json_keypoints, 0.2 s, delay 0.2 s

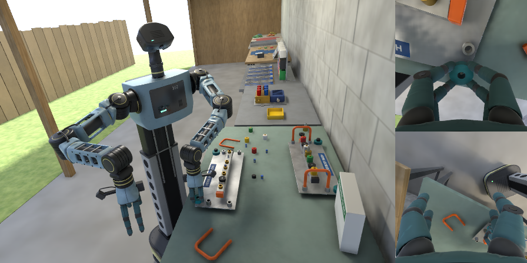R 459 -417 1030, 0 1 -100, -91 42 0, 112, tips 18 -65 131, 19 65 131, -19 65 131, -19 -65 131. L 413 -126 893, 0 0 -100, 78 -63 0, 18, tips 20 17 130, 19 -17 130, -19 -16 130, -19 17 130. Base. Camera 1120 -601 1607, -73 54 -43, 63 76 -12
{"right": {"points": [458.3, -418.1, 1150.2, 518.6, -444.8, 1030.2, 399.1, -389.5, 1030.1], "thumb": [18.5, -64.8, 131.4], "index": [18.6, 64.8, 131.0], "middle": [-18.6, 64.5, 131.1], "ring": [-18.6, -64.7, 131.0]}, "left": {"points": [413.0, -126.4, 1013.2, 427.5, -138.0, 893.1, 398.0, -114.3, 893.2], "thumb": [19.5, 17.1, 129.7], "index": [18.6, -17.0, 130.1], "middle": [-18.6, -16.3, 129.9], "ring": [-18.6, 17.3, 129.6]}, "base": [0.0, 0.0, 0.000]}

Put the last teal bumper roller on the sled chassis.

{"right": {"points": [458.4, -417.7, 1150.2, 518.7, -444.6, 1030.3, 399.2, -389.3, 1030.2], "thumb": [18.5, -64.1, 131.0], "index": [18.6, 64.2, 131.0], "middle": [-18.6, 64.6, 130.7], "ring": [-18.6, -64.8, 130.9]}, "left": {"points": [413.5, -125.5, 1008.0, 422.2, -132.4, 888.0, 404.6, -118.3, 888.0], "thumb": [17.5, 6.1, 125.7], "index": [22.6, 3.0, 121.1], "middle": [-14.6, 0.2, 123.4], "ring": [-14.6, -2.7, 120.6]}}
